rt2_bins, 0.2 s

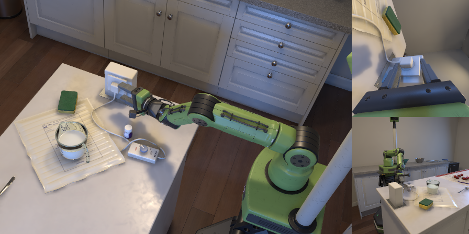R 694 -140 110, 93 -31 -19, 18 -6 98, 52. Camera 206 953 1368, 15 -64 -75, -93 -35 11

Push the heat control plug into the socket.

0 119 134 154 136 153 129 114
